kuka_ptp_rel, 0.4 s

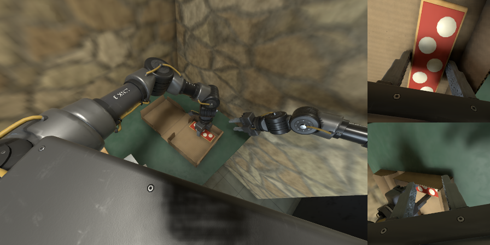R joints 79 43 -107 107 -28 -9 -12, 534 -138 115, 27 58 -77, -32 -69 -64, 44. L joints 80 -2 -115 75 -64 -3 53, 503 21 17, 0 0 -100, 91 -42 0, 61. Torso joints 780. Base. Head 17 57. Camera 117 20 682, 52 16 -84, 29 -96 0

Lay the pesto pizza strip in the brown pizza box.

R: PTP_REL {A1 0.15, A2 0.08, A3 0.03, A4 0.24, A5 -0.12, A6 -0.08, A7 0.14}
L: PTP_REL {A1 3.15, A2 1.04, A3 1.74, A4 4.16, A5 -2.32, A6 0.98, A7 2.60}
L: GRIP(61.2)
SET_torso({t1 -1.1})
